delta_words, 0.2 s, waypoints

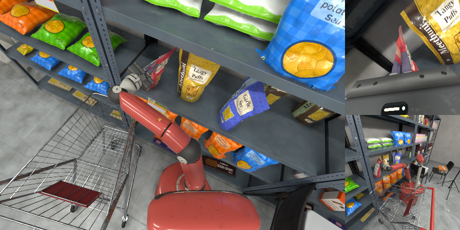R -24 545 549, 60 3 80, 71 43 -55, 2. Camera 1594, 9 87 48, 99 -10 0

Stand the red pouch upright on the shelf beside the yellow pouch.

R left 5 up 5 away 4 tipnear 3 tipright 3 close 2
